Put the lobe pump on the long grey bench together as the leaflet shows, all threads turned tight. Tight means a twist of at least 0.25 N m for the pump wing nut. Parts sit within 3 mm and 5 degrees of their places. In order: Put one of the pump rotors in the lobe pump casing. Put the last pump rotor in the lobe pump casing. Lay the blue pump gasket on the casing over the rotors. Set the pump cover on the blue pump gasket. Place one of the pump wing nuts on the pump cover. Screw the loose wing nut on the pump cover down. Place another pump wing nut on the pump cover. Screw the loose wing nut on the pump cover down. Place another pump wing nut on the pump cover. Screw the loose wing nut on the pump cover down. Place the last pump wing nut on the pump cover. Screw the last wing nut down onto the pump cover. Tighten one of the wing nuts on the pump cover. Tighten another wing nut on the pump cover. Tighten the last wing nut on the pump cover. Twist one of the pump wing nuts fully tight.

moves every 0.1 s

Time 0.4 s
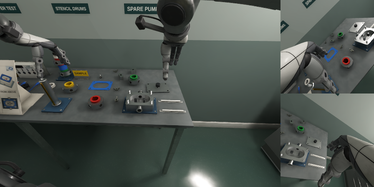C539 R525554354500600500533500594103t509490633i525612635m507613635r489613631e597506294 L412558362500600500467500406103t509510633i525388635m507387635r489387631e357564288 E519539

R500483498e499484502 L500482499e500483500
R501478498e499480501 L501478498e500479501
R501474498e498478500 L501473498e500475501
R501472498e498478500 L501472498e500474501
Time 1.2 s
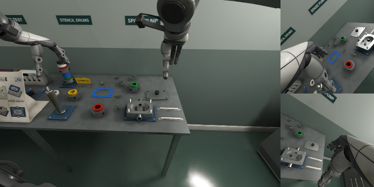C539 R525553353500600500533500594103t509490633i525612635m507613635r489613631e597506294 L411557362500600500467500406103t509510633i525388635m507387635r489387631e357564289 E519539

R500478498e499480501 L501478498e500479500
R501478497e499480501 L501478498e500479500
R501478498e499480501 L501477498e500478500
R501479499e499481501 L501479498e500479500
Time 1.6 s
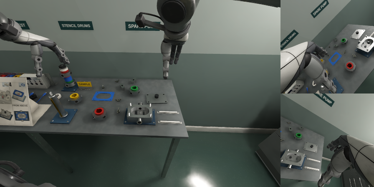C539 R525553353500600500533500594103t509490633i525612635m507613635r489613631e597506294 L412557362500600500467500406103t509510633i525388635m507387635r489387631e357564289 E519539

R501479499e499481501 L501479499e500480500
R501479498e499481501 L501479499e500479501
R501480498e499482502 L500480498e500481500
R501480498e499482502 L500480498e500480500
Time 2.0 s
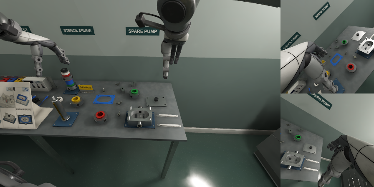C539 R525553353500600500533500594103t509490633i525612635m507613635r489613631e597506294 L411557362500600500467500406103t509510633i525388635m507387635r489387631e357564288 E519539

R500479498e499481502 L501479498e500479500
R500478498e498479501 L501477498e500478501
R501479498e499480501 L501478498e500479501
R501481498e499482502 L501480498e500481500
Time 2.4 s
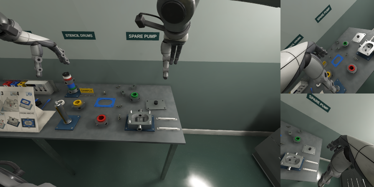C539 R525553353500600500533500594103t509490633i525612635m507613635r489613631e597506294 L412557362500600500467500406103t509510633i525388635m507387635r489387631e357564288 E519539

R501485498e500484503 L501485498e500484499
R501491499e499489502 L501491498
R501496499e499497502
hold
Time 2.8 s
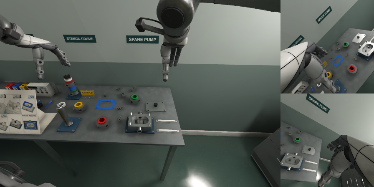C539 R525555353500600500533500594103t509490633i525612635m507613635r489613631e597506294 L412559362500600500467500406103t509510633i525388635m507387635r489387631e357565288 E519539

hold
hold
hold
E504501
E520504
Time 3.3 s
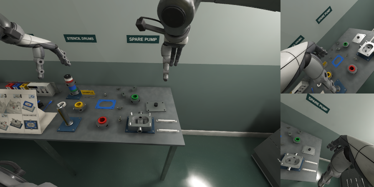C539 R525555353500600500534500594103t509490633i525612635m507613635r489613631e597506294 L412559362500600500467500406103t509510633i525388635m507387635r489387631e357564288 E520539

E540508
E551510
E542508
hold
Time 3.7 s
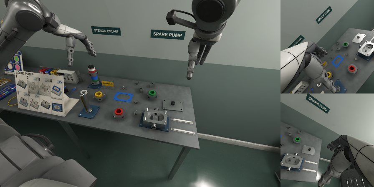C541 R546554347500600500549500587103t509490633i525612635m507613635r489613631e607505277 L436558375500600500451500413103t509510633i525388635m507387635r489387631e369564312 E529541

hold
hold
hold
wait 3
B504499500
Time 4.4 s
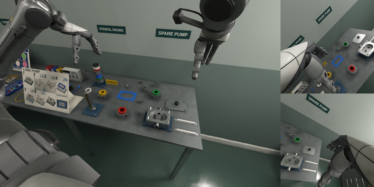C542 R550554346500600500552500585103t509490633i525612635m507613635r489613631e608505273 L441558378500600500448500415103t509510633i525388635m507387635r489387631e372564317 E531541

B511496499
B521492497
L504499501 B531489496
B539487495
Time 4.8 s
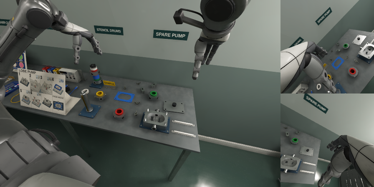C542 R551554346501600500552500585103t509490633i525612635m507613635r489613631e610505274 L442558378500600500448500415103t509510633i525388635m507387635r489387631e374563319 E531541

B545484494
B549482493
B552482493
B553482493
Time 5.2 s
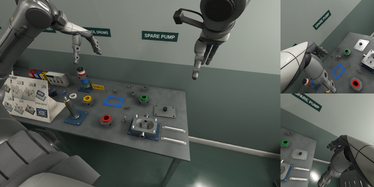C542 R551554346500600500552500585103t509490633i525612635m507613635r489613631e608505273 L442558378500600500448500415103t509510633i525388635m507387635r489387631e372563317 E531541

B552482493
B549482494
B544484494
B538487495
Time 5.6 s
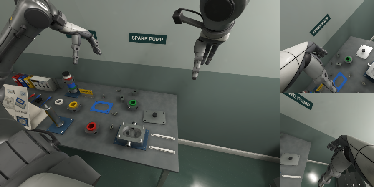C542 R550554346500600500552500585103t509490633i525612635m507613635r489613631e610505273 L441558378500600500448500415103t509510633i525388635m507387635r489387631e374563318 E531541

B530490496
B521492497
B511496498
hold
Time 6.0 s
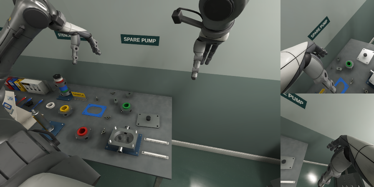C542 R549554345500600500552500585103t509490633i525612635m507613635r489613631e607504272 L441558377500600499448499415103t509510633i525388635m507387635r489387631e371564316 E531541

hold
hold
hold
hold
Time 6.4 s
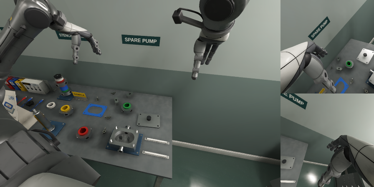C542 R550554346500600500552500585103t509490633i525612635m507613635r489613631e609505273 L442558378500600500448500415103t509510633i525388635m507387635r489387631e373564318 E531541

hold
hold
hold
hold
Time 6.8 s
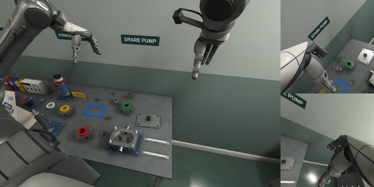C542 R550554346500600500552500585103t509490633i525612635m507613635r489613631e608505273 L441558378500600500448500415103t509510633i525388635m507387635r489387631e372563317 E531541

hold
hold
Lr500502500
Lr499521500
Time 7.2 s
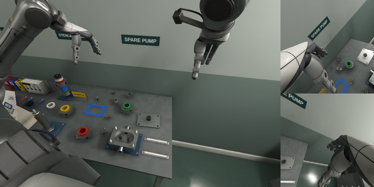C542 R550554346500600500552500585103t509490633i525612635m507613635r489613631e608505273 L441558378500600500448500415103t509510633i525388635m507387635r489387631e372563317 E531541

Li501500500r499555485
Lr500562458
Lr501541445
Lr502514459
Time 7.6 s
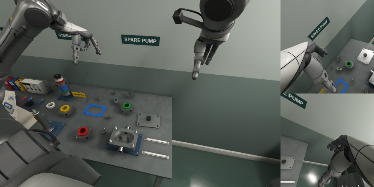C542 R550554346500600500552500585103t509490633i525612635m507613635r489613631e608505273 L441558378500600500448500415103t509510633i526388635m507387635r488455590e372563317 E531541

hold
Lr501500494
L501501499t501496501i500502501m500502500
L501512505500503500500t501493501i500506501m500505500
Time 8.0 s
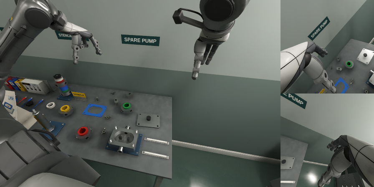C542 R550554346500600500552500585103t509490633i525612635m507613635r489613631e608505273 L442558378500600500448500415103t509509633i526388635m507388635r490457571e372564317 E531541

L502525512500506500500t501491500i500509500m500508500
L503536518500508500500t502490500i500508499m500510500
L504542521501510500500t502490500i500505498m500511500
L505545523501510500500t502490500i500505499m500511500
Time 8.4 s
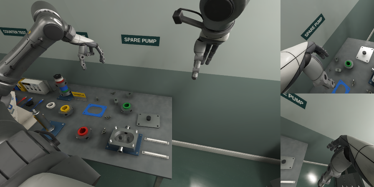C542 R550554346500600500552500585103t509490633i525612635m507613635r489613631e608505273 L443573385500600499438499421080t511496634i526400635m506400635r490457571e373571317 E531541

L505545523501510500500t502490500i500507500m500510500
L505545522501510500500t502490500i500510500m500510500
L505545522501510499500t502490500i500510500m500511500
L505545522501510499500t502490500i500511500m500511500
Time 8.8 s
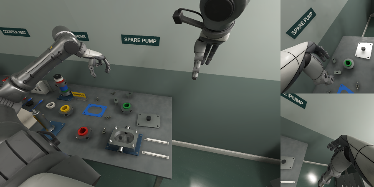C542 R550554346500600500552500585103t509490633i525612635m507613635r489613631e608505273 L445592396500600499427499431055t513484634i526411635m506413635r490457571e376579318 E531541

L504544523501511500500t500498500i500510500m500505500
L504545523501511500500t500498500i500505500m500504500
L505545523501510500500t500502500i500501500m501500500
L505545523501510500500t500495499i500501500m500504499
